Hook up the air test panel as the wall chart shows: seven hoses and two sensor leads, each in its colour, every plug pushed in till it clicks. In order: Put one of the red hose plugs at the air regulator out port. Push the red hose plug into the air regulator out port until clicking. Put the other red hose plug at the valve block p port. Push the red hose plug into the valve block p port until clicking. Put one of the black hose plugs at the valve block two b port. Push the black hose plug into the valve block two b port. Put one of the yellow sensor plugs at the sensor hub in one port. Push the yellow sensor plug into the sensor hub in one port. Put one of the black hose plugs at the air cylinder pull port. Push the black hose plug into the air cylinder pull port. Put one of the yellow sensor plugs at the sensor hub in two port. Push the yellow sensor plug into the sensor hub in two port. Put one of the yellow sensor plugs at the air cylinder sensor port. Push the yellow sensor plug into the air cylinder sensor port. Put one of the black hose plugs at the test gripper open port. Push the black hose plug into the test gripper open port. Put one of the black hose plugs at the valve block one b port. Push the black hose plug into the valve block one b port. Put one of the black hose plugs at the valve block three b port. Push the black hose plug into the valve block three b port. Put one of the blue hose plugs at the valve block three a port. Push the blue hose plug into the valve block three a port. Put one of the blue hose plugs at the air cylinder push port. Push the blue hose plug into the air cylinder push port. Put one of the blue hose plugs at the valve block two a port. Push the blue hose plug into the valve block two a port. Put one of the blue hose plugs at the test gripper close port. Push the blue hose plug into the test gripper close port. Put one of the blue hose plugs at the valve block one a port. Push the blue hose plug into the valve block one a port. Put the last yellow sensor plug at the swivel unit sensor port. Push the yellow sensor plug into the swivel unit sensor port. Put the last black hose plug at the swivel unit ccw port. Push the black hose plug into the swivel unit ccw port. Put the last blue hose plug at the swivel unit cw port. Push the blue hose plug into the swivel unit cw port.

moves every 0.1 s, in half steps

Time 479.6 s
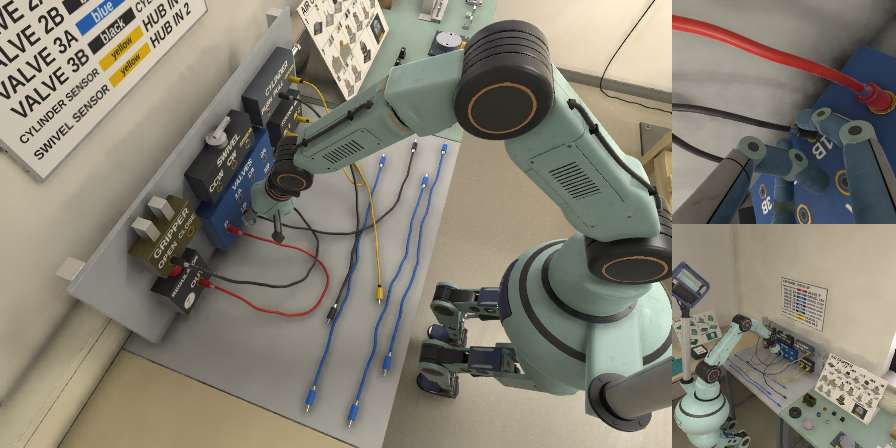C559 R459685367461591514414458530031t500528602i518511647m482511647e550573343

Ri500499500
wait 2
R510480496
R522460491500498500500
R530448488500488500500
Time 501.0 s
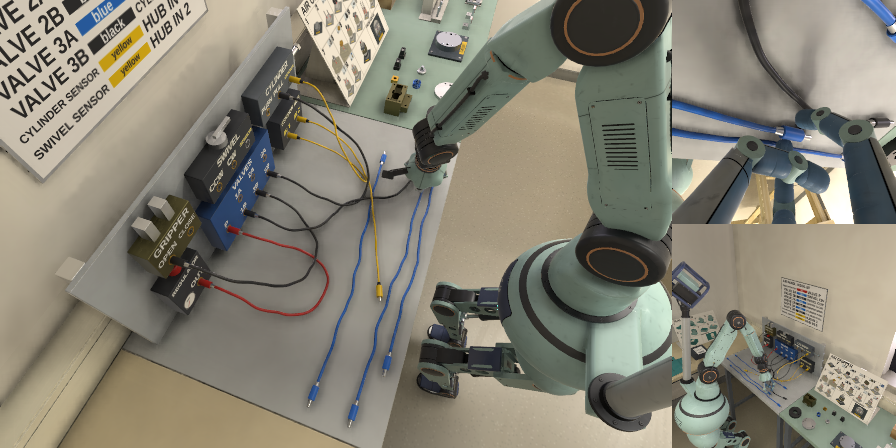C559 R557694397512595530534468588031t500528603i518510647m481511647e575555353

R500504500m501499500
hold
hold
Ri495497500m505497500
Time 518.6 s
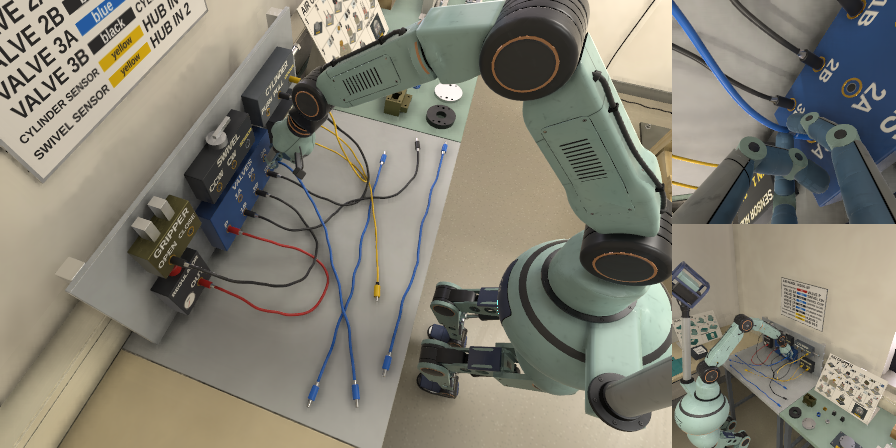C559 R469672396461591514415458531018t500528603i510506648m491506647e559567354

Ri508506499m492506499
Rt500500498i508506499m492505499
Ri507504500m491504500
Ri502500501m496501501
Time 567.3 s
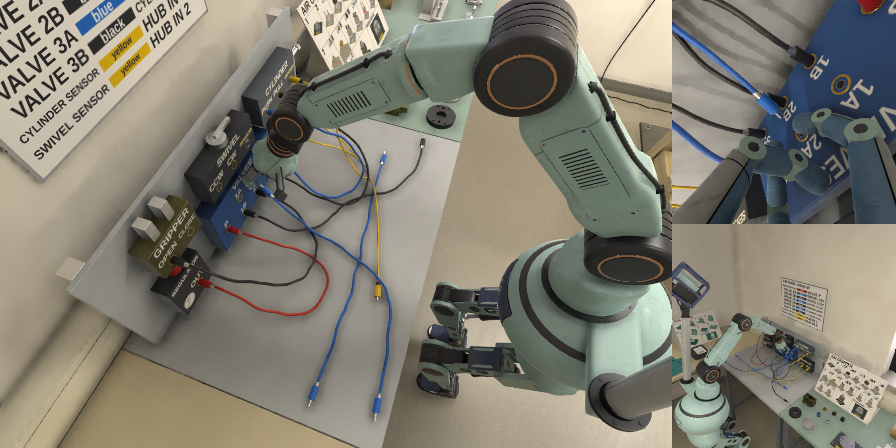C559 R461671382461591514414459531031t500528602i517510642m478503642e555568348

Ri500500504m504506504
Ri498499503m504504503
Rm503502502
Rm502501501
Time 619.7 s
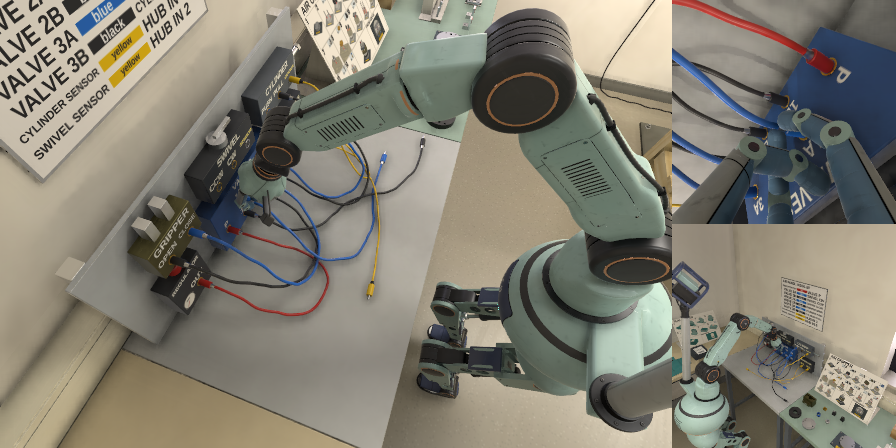C559 R457671368462591513414459531016t500528601i510498646m491498646e553569343

R510504496
R516504493
R510502496
Rt500500499i492495495m507494495
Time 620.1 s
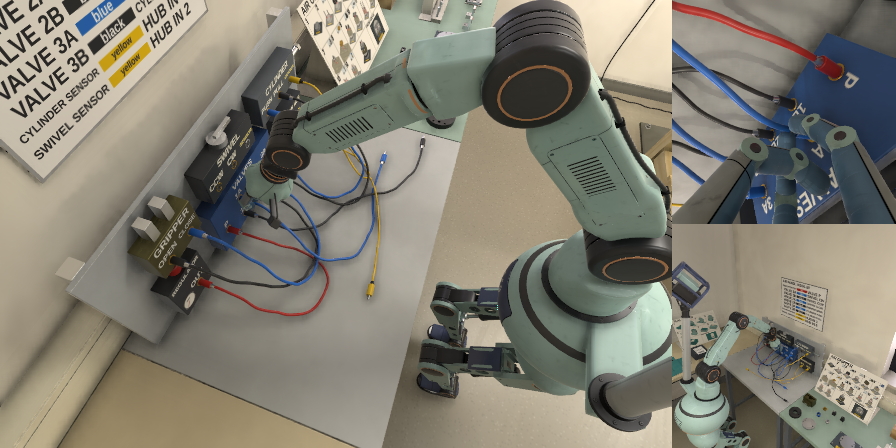C559 R460671366461591514414459531020t500528601i510508649m491509648e555567342

R499500501i490491492m509489492
Rt500499500
Rt500500501i503502498m497501498
Ri507507499m492506499
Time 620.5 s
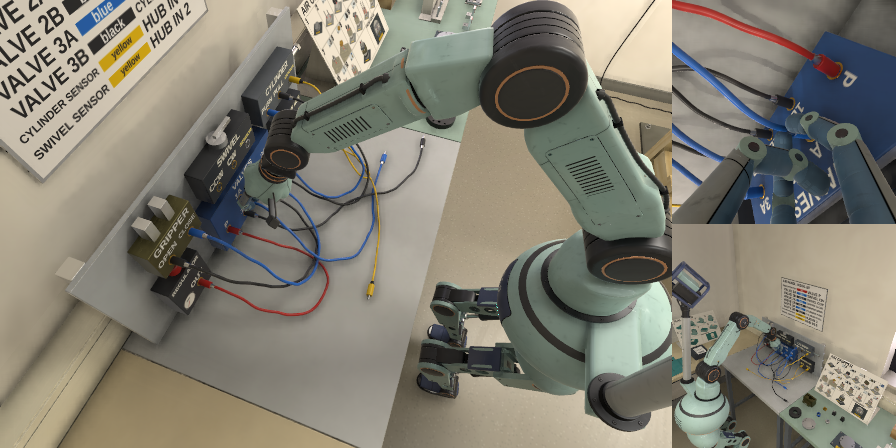C559 R459671367461591514414459531018t500528601i511506646m490505646e555567342

Rt500501501i507509499m493508499
Rt500500502i509508502m492507502
Rt500500501i505502502m496502502
Ri502498501
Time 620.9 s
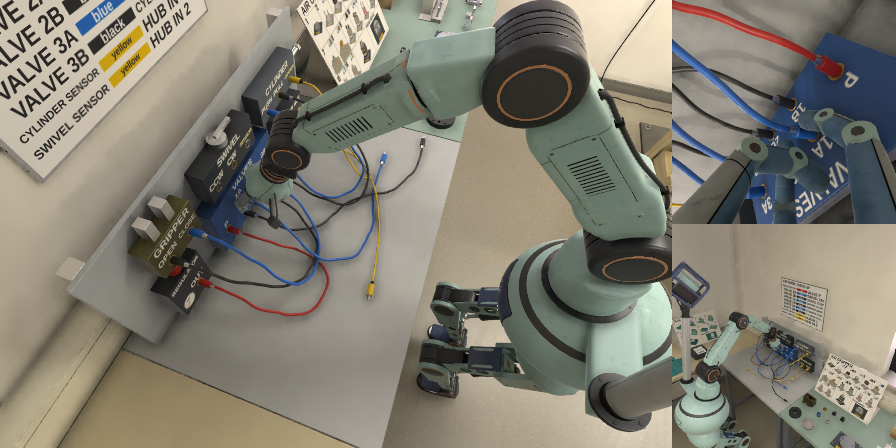C559 R459671367461591514414459531033t500528602i519513647m482512647e555567342

Rt500500498
Rm500499500
hold
hold
R510480496t500500501
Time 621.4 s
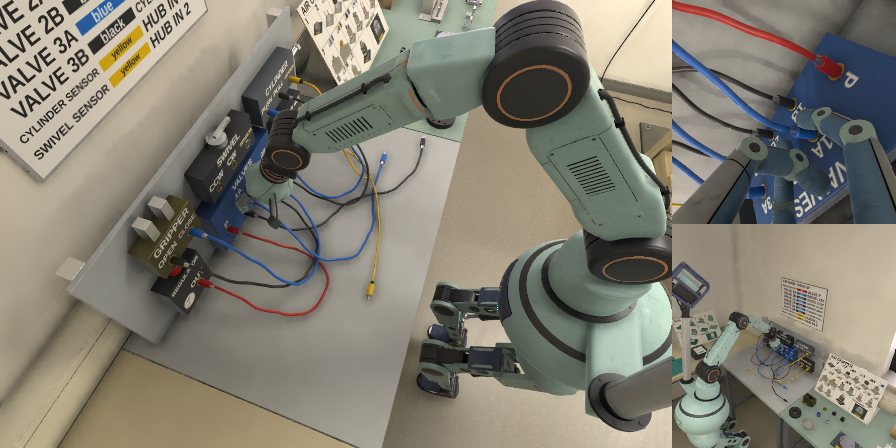C559 R460671367461591514414459531032t500528600i519511647m481511647e555567342

R523460492500498500500
R531450490500488500500t500500502
R533452488500476497500
R537456484500468497500
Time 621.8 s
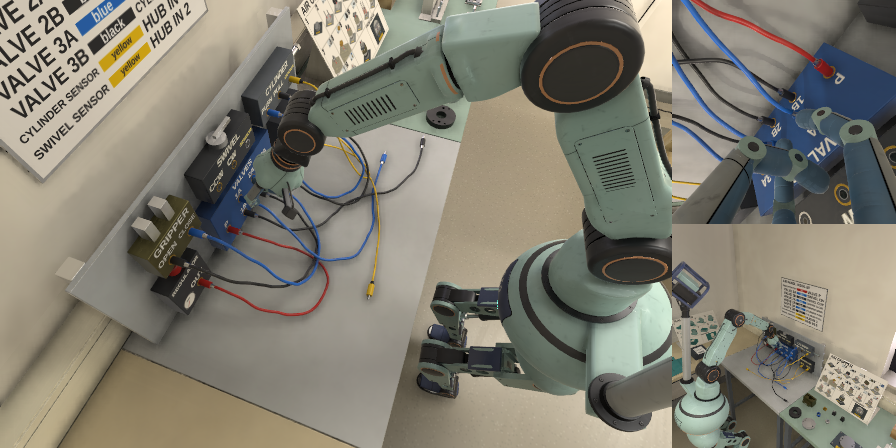C559 R466661364460591509411459520032t500528602i519511647m481511647e563560341

R543462482500464497500
R547472478500462497500
R550482475499462496500
R551494472499462496500
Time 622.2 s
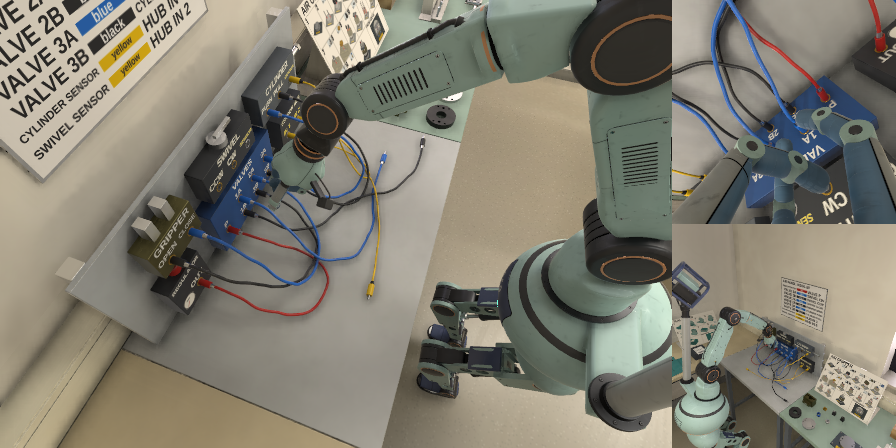C559 R477655359461592498408461495032t500528603i519511647m481511647e572553340

R552504471499462496500
R549514471500462497500
R549518471500462497500
R546524471500462497500
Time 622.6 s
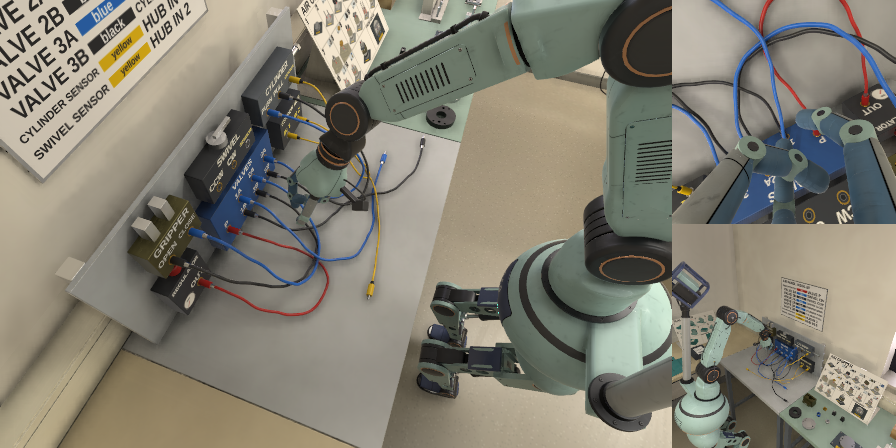C559 R488658352464593488413462469032t500528603i519511647m481511647e578550339

R545526472500460497500
R545528472500462497500
R545528472500462497500
R545530472500462497500
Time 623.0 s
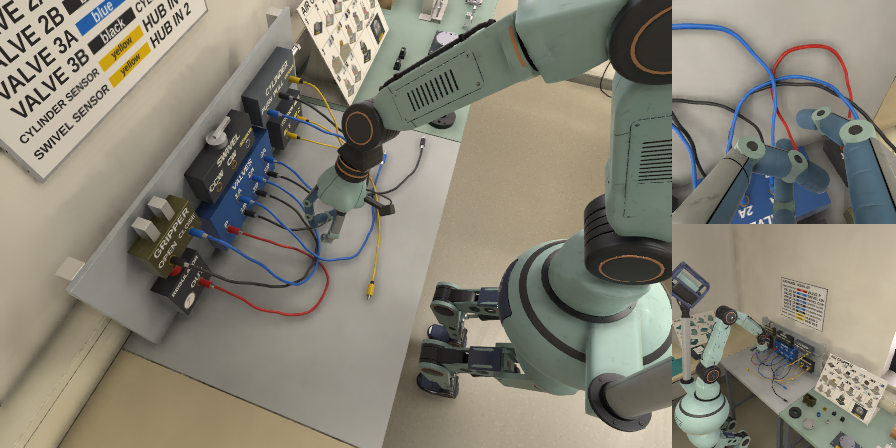C559 R498664346470593479425463445032t500528603i519511647m481511647e579549339

R543530473502462496500
R543530473502462496500
R542532472501462499500
R542532472501462499500
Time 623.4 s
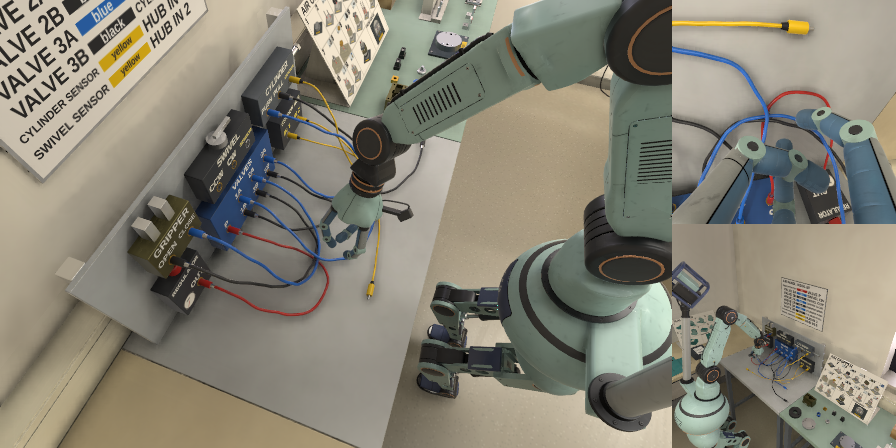C559 R508671340479594472443465425032t500528603i519511647m481511647e579549339

R543532473501462499500
R543532473501464499500
R542532475503464497500
R539530477503466497500
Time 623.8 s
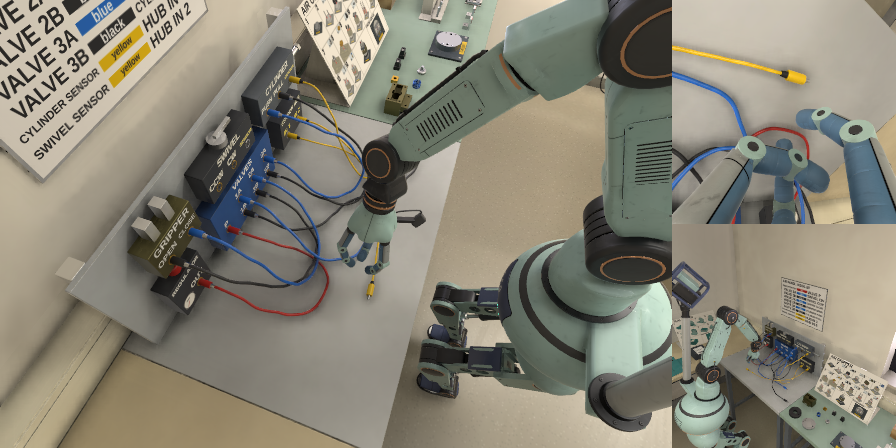C559 R517678334488594470465467412032t500528603i519511647m481511647e577550339

R533526480501470499500
R528522483500482500500
R523518487499492499500
R514510492
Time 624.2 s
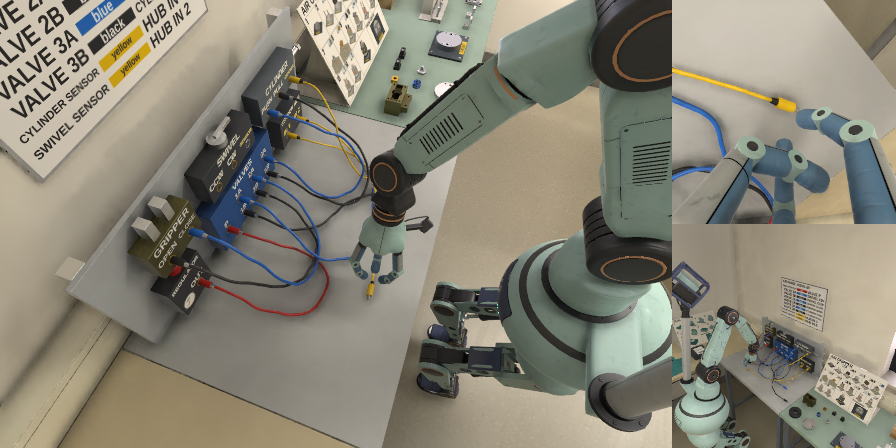C559 R523682331492594468476467409032t500528603i519511647m481511647e575551338

hold
hold
hold
R500518500
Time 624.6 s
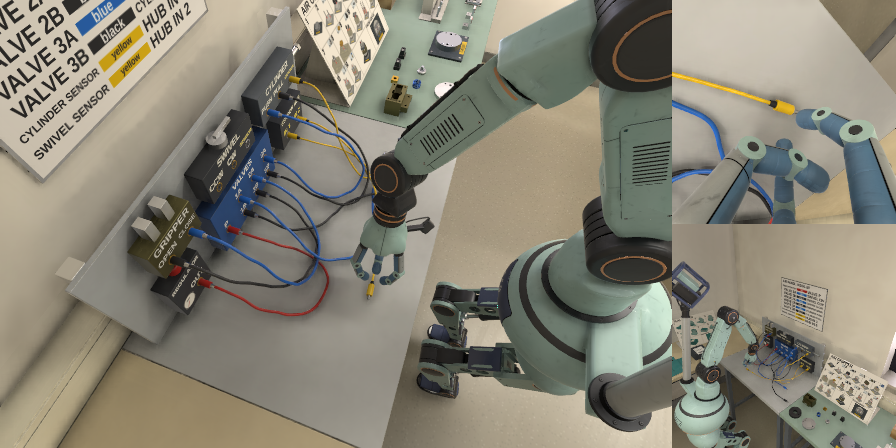C559 R523683331492594468476467409032t500528603i519511647m481511647e575551338

R499534499500502500500
R497540500
R499538501
R500532500
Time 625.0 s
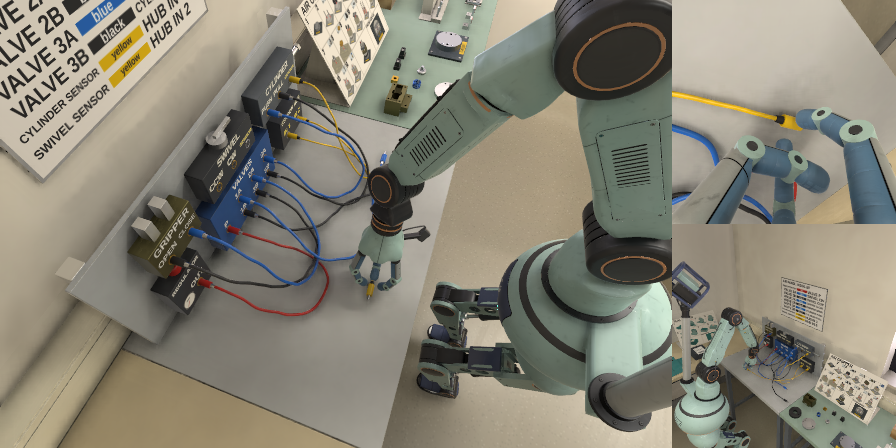C559 R523691331492594468475467409032t500528603i519511647m481511647e569555340

R500522500
R500514500
R500508500
R500504500
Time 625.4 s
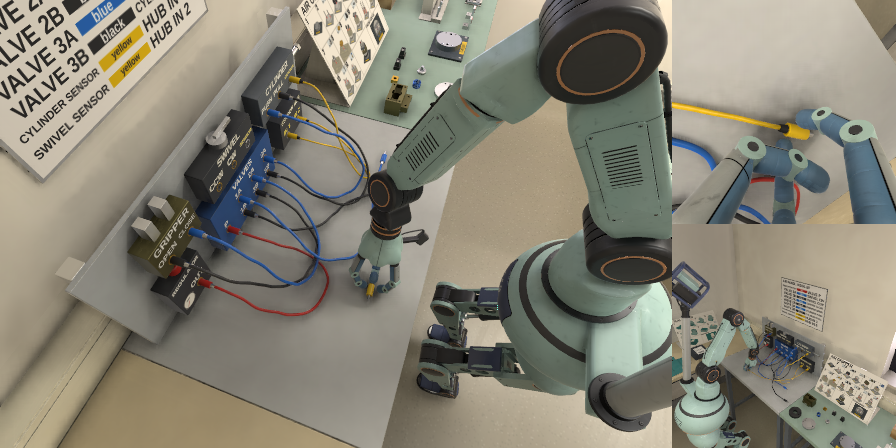C559 R523694331492594468475467409032t500528603i519511647m481511647e566557341

hold
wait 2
R500502500
hold
hold
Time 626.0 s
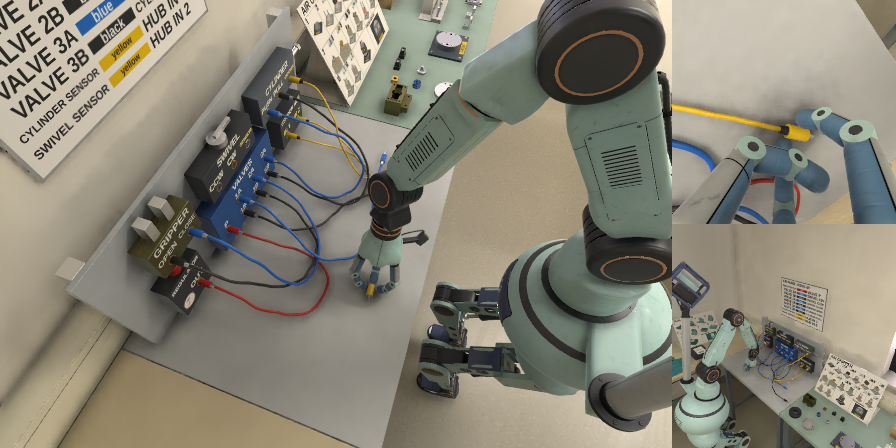C559 R523694331492594468475467409032t500528603i519511647m481511647e566557341

hold
Ri487493497m513492497
Ri482490490m518490490
Ri482490490m518490490
Ri482491489m518492489
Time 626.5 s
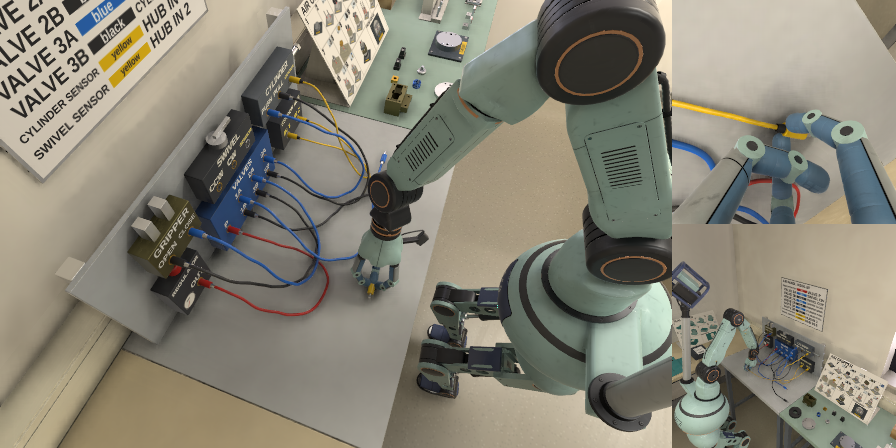C559 R523694330492594468475467409019t500528603i512503643m488503644e566557341

Ri481495488m520495488
Ri480497488m520498488
Ri480499489
Ri481499489
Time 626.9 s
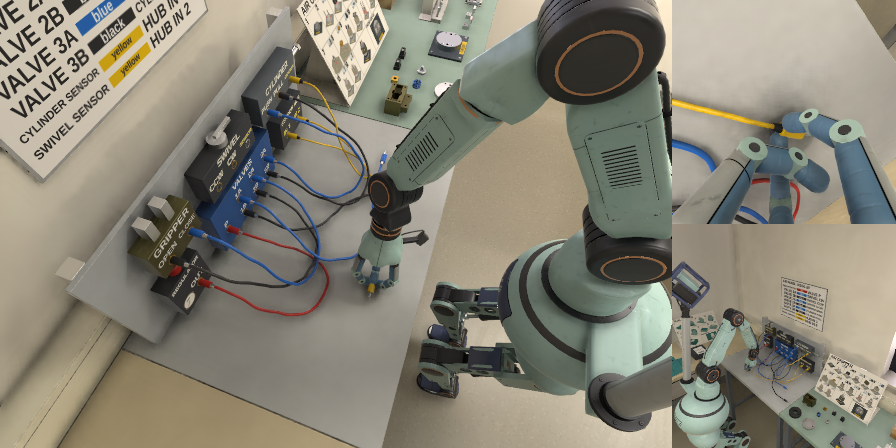C559 R523694330492594468475467409018t500528603i511501643m489501643e566557341

Rt500500498m520499489
hold
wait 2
R514484495
R529466493500502500500
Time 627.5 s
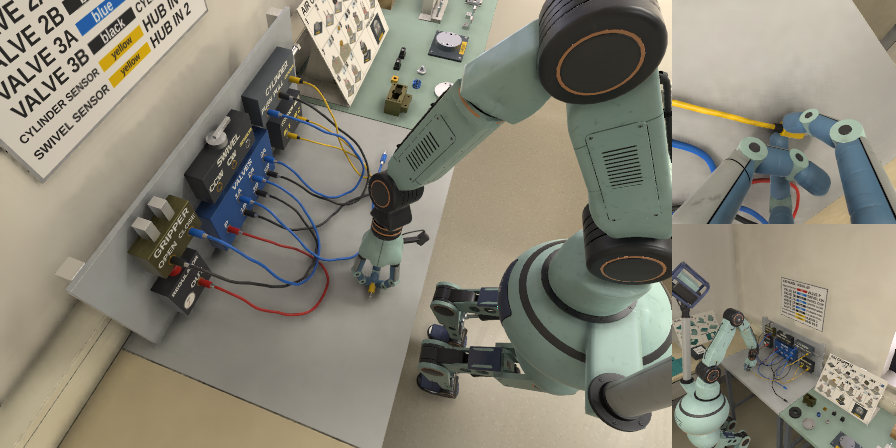C559 R524693330492594468475467409018t500528601i511501643m489501643e567556340

R530450497500514500500
R520444504500524500500
R504440516500532500500
R491442525500534500500
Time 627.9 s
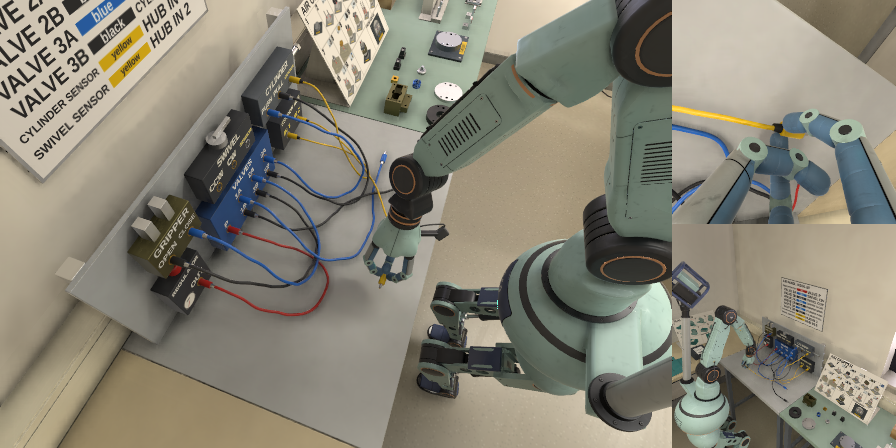C559 R528681331486594470460467414018t500528601i511501643m489501643e581548337

R479446533501536499500
R472450537501536499500
R466454537500536500500
R462458538500536500500
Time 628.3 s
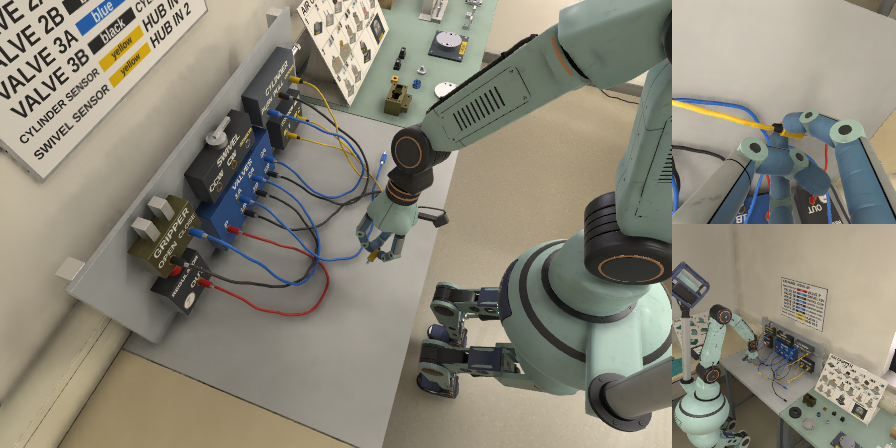C559 R522670339479595475439468428018t500528601i511501643m489501643e589545336

R460460540500536500500
R460462540500536500500
R459462541500536500500
R460464540500536500500
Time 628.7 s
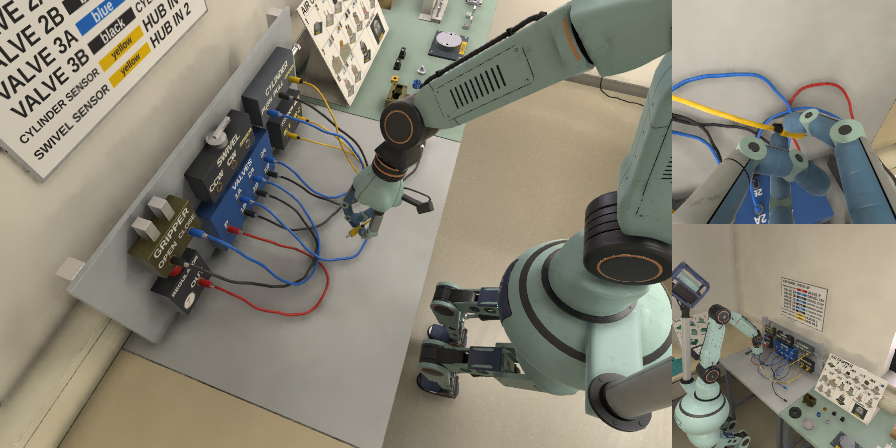C559 R513662348474595482422468447018t500528601i511501643m489501643e590544336

R458466540500536500500
R455468539501536501500
R455470539501536501500
R455472539500536500500
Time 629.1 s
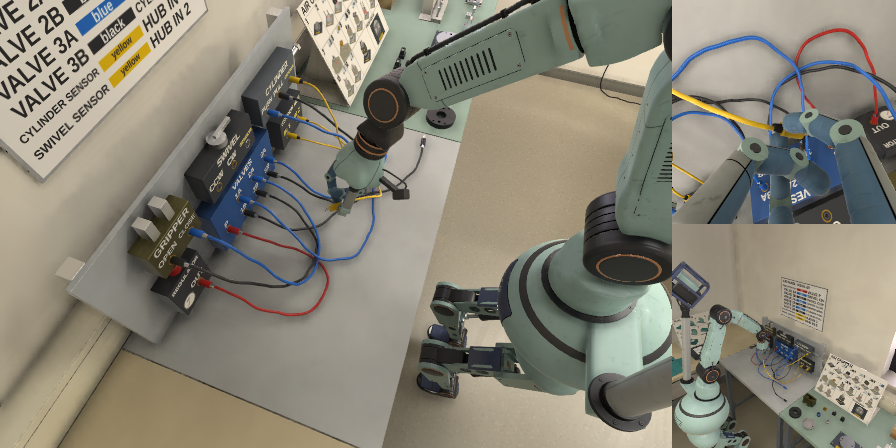C559 R503655357470595489410468470018t500528601i511501643m489501643e588545337

R450476541500538500500
R449478542501538501500
R449480542501536501500
R448482541501536501500
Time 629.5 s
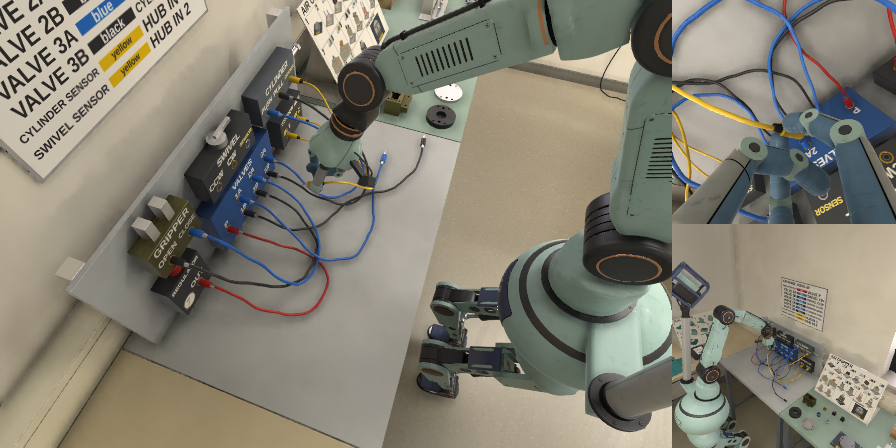C559 R492650366468595498405468496018t500528601i511501643m489501643e583548339

R446486539501536501500
R445490540501536501500
R445492540500538500500
R443494542500536500500
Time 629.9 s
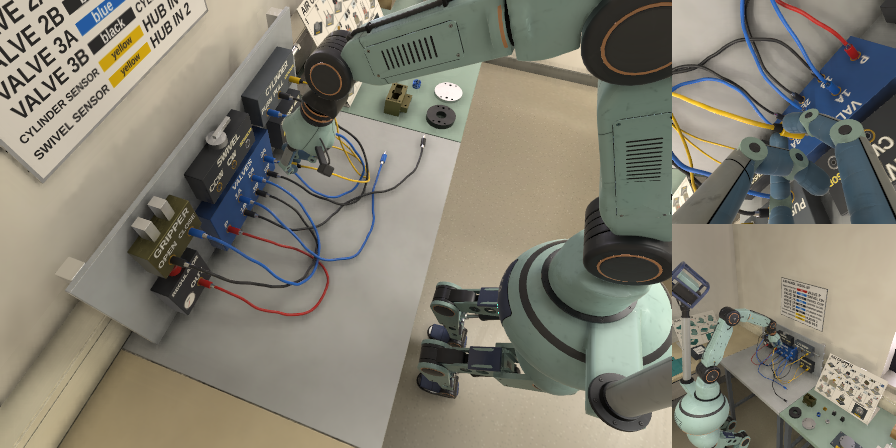C559 R480647375469595507408468522018t500528601i511501643m489501643e574552342

R443498542501524501500
R443500542501512501500
R455500534
R468500524
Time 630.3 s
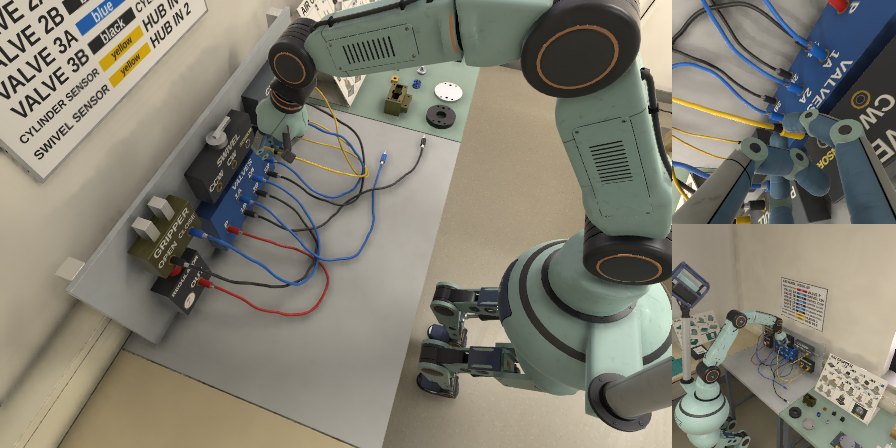C559 R469647383470595510411469532018t500528601i511501643m489501643e564560346

R483500511
R493500504
hold
hold
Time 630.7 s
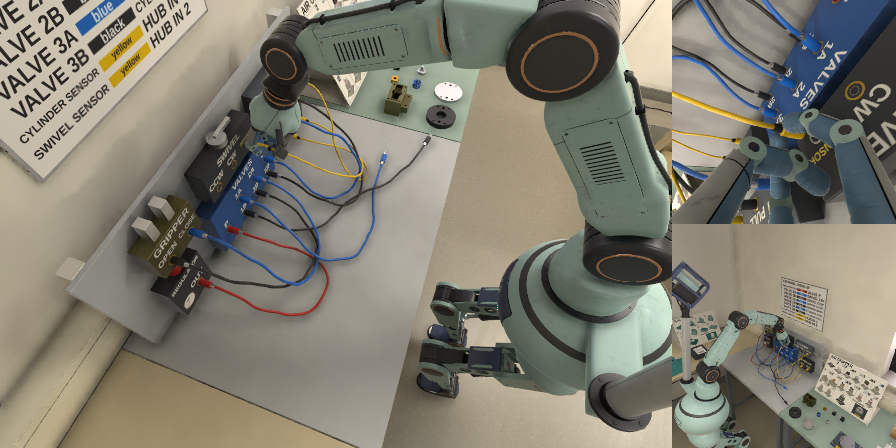C559 R466647385470595511411468532018t500528601i511501643m489501643e562562347

hold
hold
hold
hold
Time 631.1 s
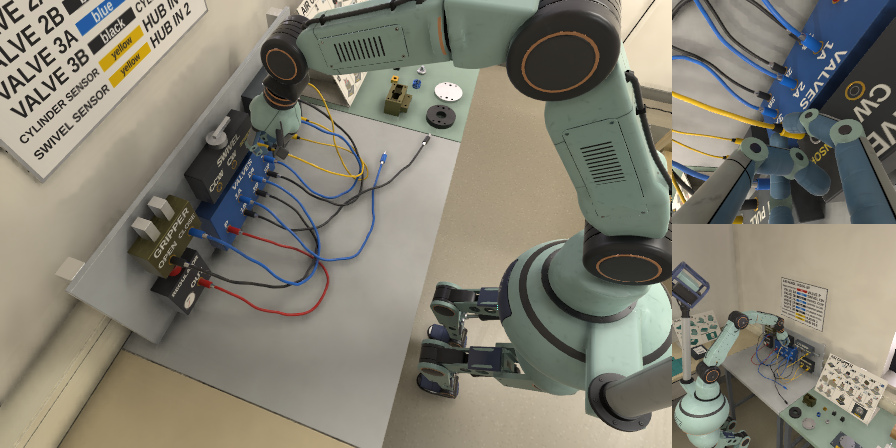C559 R466647385470595511411468532018t500528601i511501643m489501643e563562347

hold
hold
hold
hold
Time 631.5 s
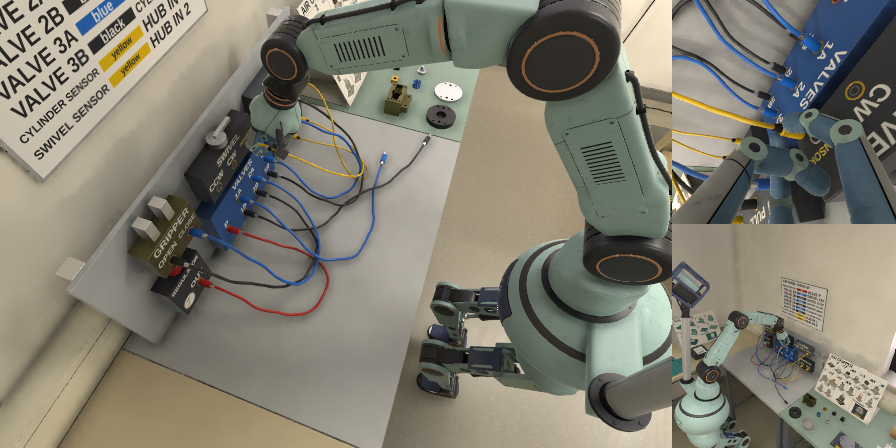C559 R466647385470595511411468532018t500528601i511501643m489501643e563562347

hold
hold
R494500500
R489500502
R489500502
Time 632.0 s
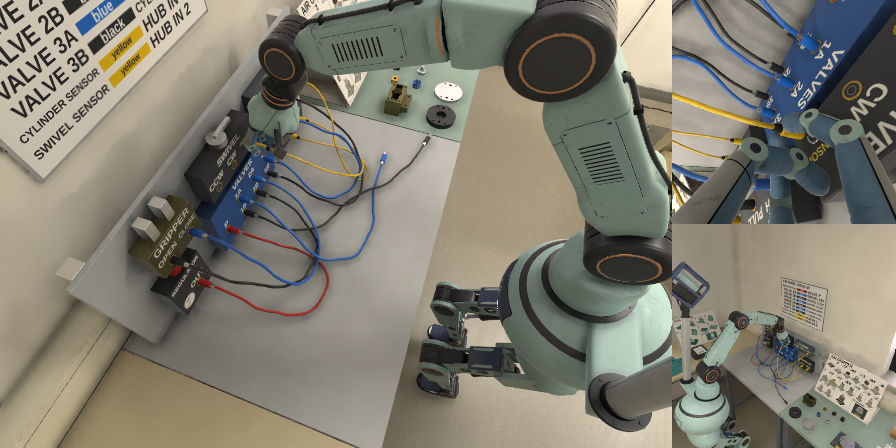C559 R465647385470595511411468532018t500528601i511501643m489501643e562562347

R490502504
R490500504
R490500504
R490500504501500501500
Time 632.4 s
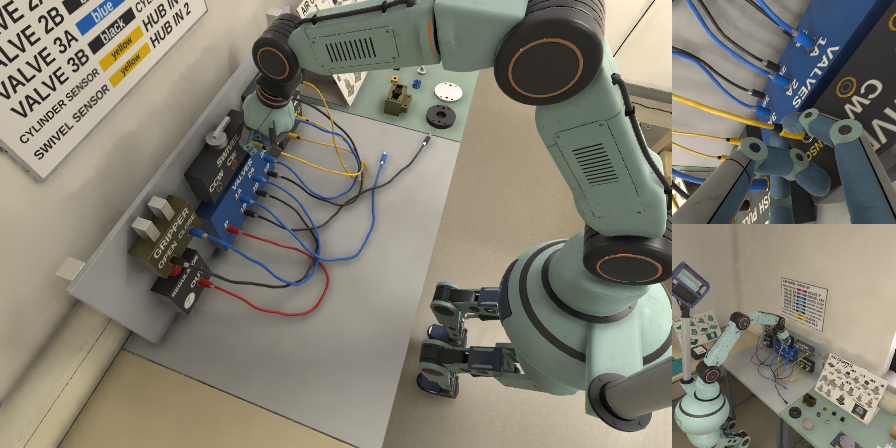C559 R463647385470595511411468532018t500528601i511501642m489501643e560564348

R491500503501500504500
R493502504503500509500
R494502503504500510500
R496500501504500510500
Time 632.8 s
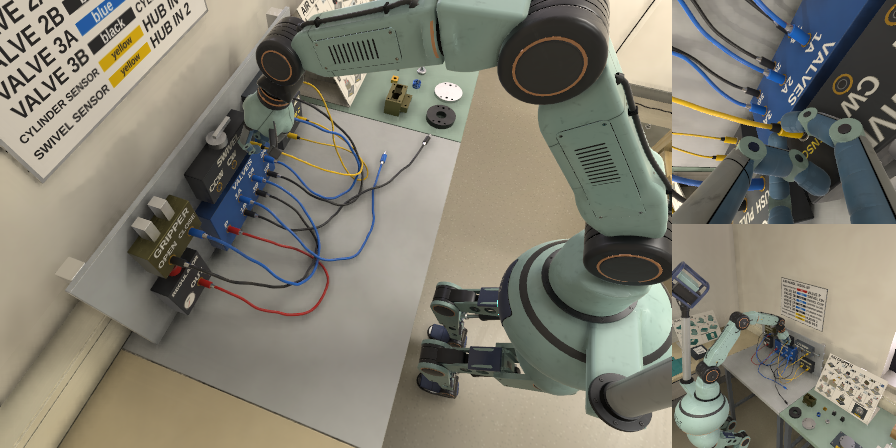C559 R462647386465593512412463531018t500528601i511499642m489499642e561563348

R501500499503500509500
R506502497503500506500
R504500499501500504500
R503500500
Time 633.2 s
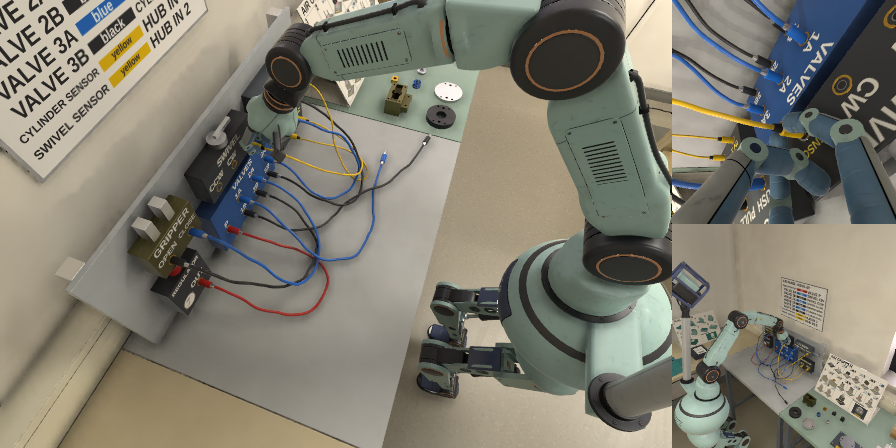C559 R463647386461591514414459531018t500528601i511501642m489500642e563561347

hold
hold
Rt500500501i499502498m500502498
Rt500500502i508505499m492505499
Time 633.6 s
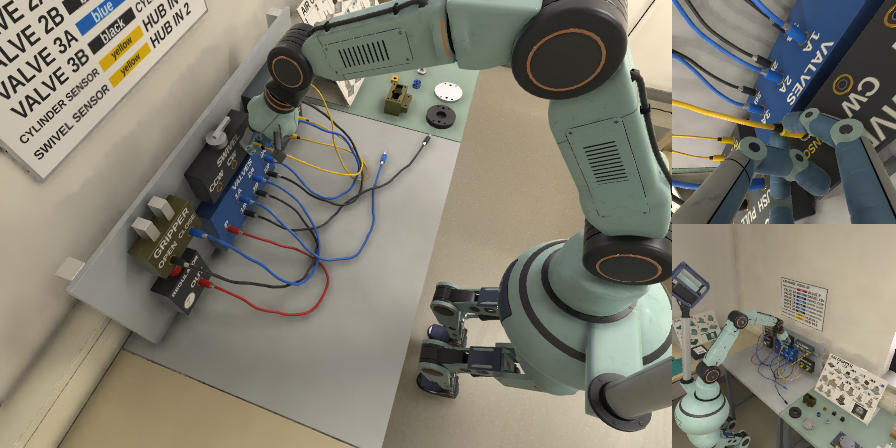C559 R463647386461591514414458531019t500528601i512501642m489501643e563561347

Ri508505499m492505499
Ri509505498m492505498
Ri505505502m495505502
Rt500500498i500503504m500504504
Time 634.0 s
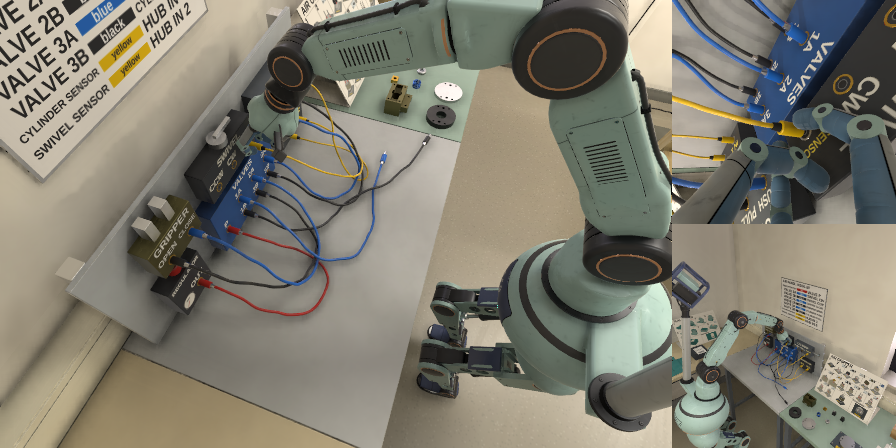C559 R463647386461591514414458531031t500528603i521507641m480507641e564561347

Ri495501503m504501503
Ri495500503m504500503
Ri497500502m502500502
Ri499501502
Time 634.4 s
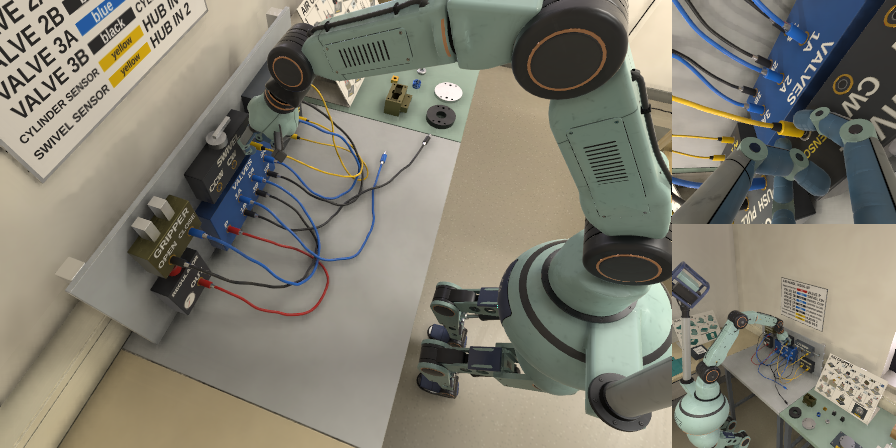C559 R463647386461591514414458531029t500528601i517509646m483509646e564561347

Rt500500501
Rt500500502
R501500499
R510502496
R519506494
R519504496
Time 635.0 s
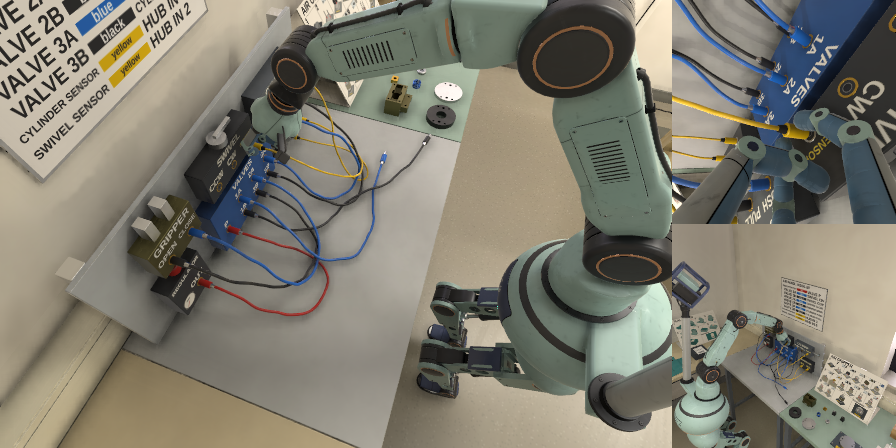C559 R465648385461591514414458531029t500528603i517510646m483509646e565559346

R511502498
hold
R501500499
hold
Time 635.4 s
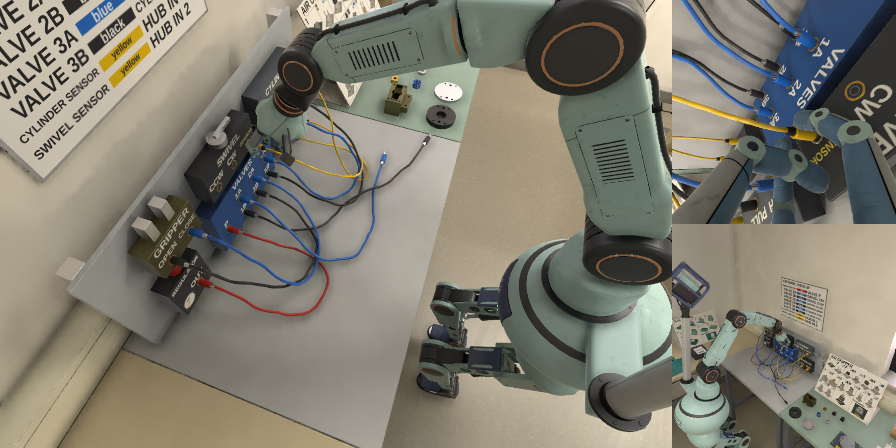C559 R467648385461591514414458531029t500528603i517510646m483509646e566559346

hold
Ri492495500m509496500
Ri490494500m510495500
Ri490494499m510494499
hold
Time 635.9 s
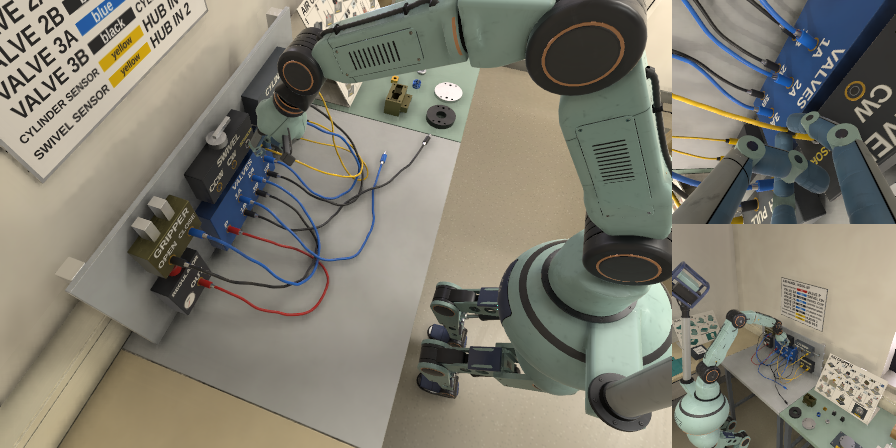C559 R467648385461591514414458531018t500528603i510505647m490506647e566559346

Ri490496496m510495496
Ri487495494m513494494
Ri483494491m517493491
Rt500500498i481493488m518493489
